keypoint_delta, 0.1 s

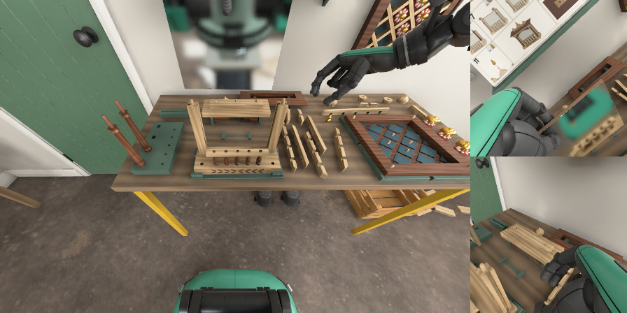R 221 211 370, -53 82 -19, -35 0 94, 28, tips 14 25 124, 24 68 125, 6 68 125, -10 40 66, -22 39 59. L -14 40 346, 1 100 9, -12 9 -99, 0, tips 16 -39 124, 23 -53 125, 2 -51 125, -13 -50 121, -28 -49 109. Base. Head 0 38. Camera 422, 0 78 63, 100 0 0

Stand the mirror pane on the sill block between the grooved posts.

R500500500501500496498500504t500499500i500500500m500500500r500500499l500500499 L512500488500501501500501501t502464480i497518491m503511494r500502499l500500500 B500500500 E501500
